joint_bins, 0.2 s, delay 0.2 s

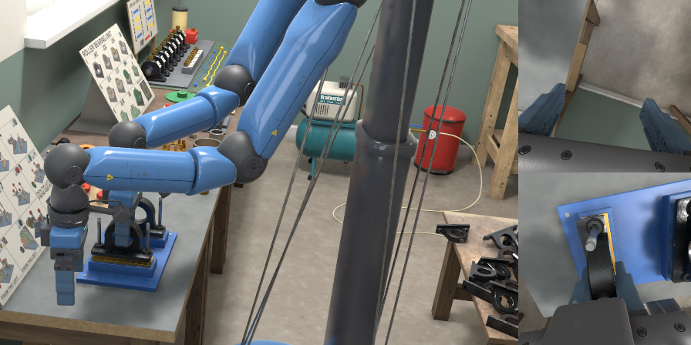R joints -45 31 56 -1 -87 55, 459 158 86, 2 -2 -100, -17 -99 1, 27. L joints 22 22 79 0 -100 -22, 532 398 130, 0 0 -100, 0 100 0, 94. Torso joints 781. Base. Camera 354 1441 832, -12 -90 -41, -99 9 9

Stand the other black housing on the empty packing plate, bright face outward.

128 129 123 128 132 128 0 128 128 128 128 128 128 255 128 128 128 128
